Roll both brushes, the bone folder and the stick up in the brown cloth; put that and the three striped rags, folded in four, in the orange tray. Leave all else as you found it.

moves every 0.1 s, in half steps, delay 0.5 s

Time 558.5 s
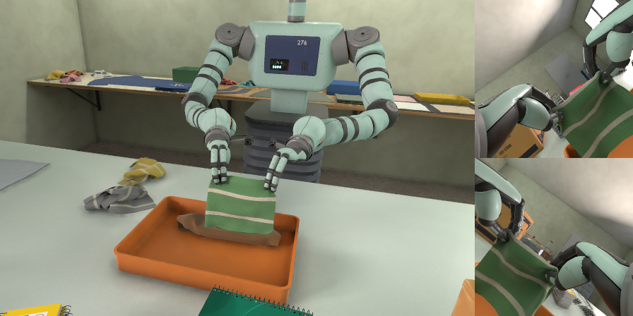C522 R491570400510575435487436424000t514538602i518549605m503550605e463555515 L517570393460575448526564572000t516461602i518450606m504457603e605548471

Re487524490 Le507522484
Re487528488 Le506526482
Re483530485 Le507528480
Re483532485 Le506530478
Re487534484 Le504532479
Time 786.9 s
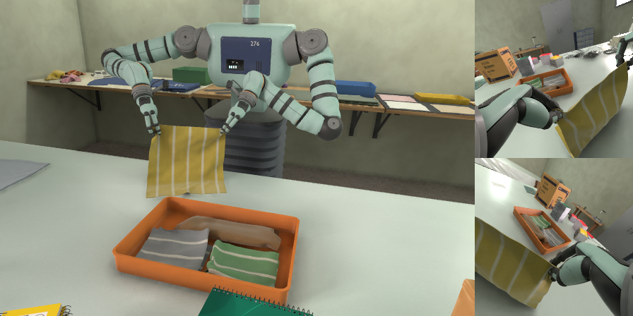C522 R436571484525597500517496401000t512547600i519547605m502542603e378524566 L489571493448585496500504600000t516458602i519453606m506461602e577567501

R501502508 L501504508e501508513
hold
hold
hold
L503496501
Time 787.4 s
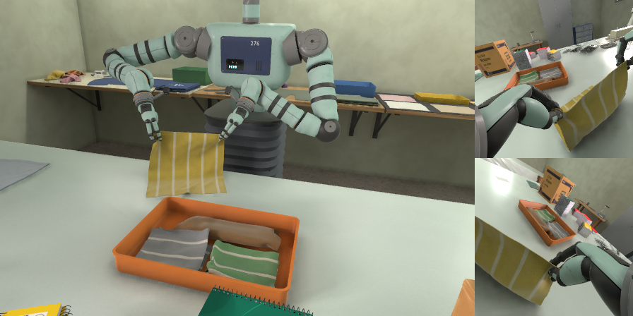C522 R435577490524597503516499401000t512547600i519547605m502542603e378524571 L488577499448586500500501600000t516458602i519453606m506461602e577570506

hold
L504496500
hold
hold
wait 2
R502502495 L501504493
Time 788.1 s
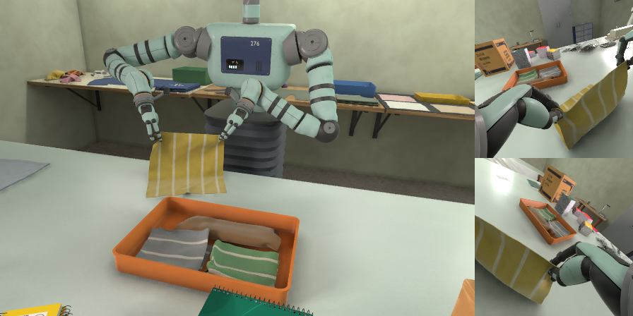C522 R435578491524597504516500401000t512547600i519547605m502542603e378524572 L488578500448586500500500600000t516458602i519453606m506461602e577571508

R503508486498498501500 L503510486497498499500
R502514480496498500500 L502514480496498500500
R501518476496498500500 L501518476496498500500
R501520476496500500500 L502520473496498500500
R501520476496500500500 L502522473496498500500e512482476
R501520476 L503524475496498502500
R501522476496500502500 L502522473498498501500
